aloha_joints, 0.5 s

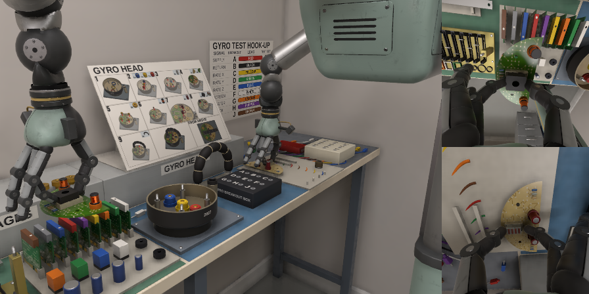R joints 84 54 -121 92 -54 -4 40, 483 -375 41, 0 0 -100, 5 100 0, 30, tips 0 -25 144, 23 102 129, 0 23 146, -23 102 130. L joints 108 67 -125 116 -70 -1 -135, 432 371 183, -1 -1 -100, -2 -100 1, 28, tips 0 24 145, 23 -77 145, 0 -22 145, -23 -80 145. Torso joints 842. Base. Camera -135 651 427, 60 -75 -28, -78 -63 0
[1.887, 1.171, -2.182, 2.018, -1.224, -0.014, -2.358, 0.22, 0.000, 0.024, 0.145, 0.023, -0.077, 0.145, 0.000, -0.022, 0.145, -0.023, -0.080, 0.145, 1.470, 0.949, -2.113, 1.604, -0.950, -0.077, 0.692, 0.24, 0.000, -0.025, 0.144, 0.023, 0.102, 0.129, 0.000, 0.023, 0.146, -0.023, 0.102, 0.130, 0.842, 0.000, 0.000, 0.000]

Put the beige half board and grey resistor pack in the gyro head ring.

[1.888, 1.172, -2.181, 2.019, -1.225, -0.014, -2.357, 0.10, 0.000, 0.010, 0.140, 0.023, -0.077, 0.145, 0.000, 0.001, 0.136, -0.023, -0.080, 0.145, 1.470, 0.949, -2.113, 1.604, -0.950, -0.077, 0.692, 0.05, 0.000, -0.011, 0.141, 0.023, 0.098, 0.133, 0.000, 0.003, 0.140, -0.023, 0.098, 0.134, 0.842, 0.000, 0.000, 0.000]
